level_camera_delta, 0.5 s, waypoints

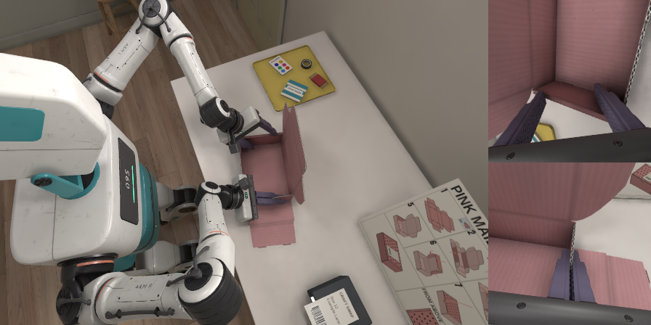R 85 843 214, 80 59 11, 12 1 -99, 2. L 29 807 412, 49 86 14, -81 51 -29, 82. Base. Camera 863, -4 93 38, 100 4 0

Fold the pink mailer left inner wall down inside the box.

R502516493498502504502 L502492507481467503488 B500500500
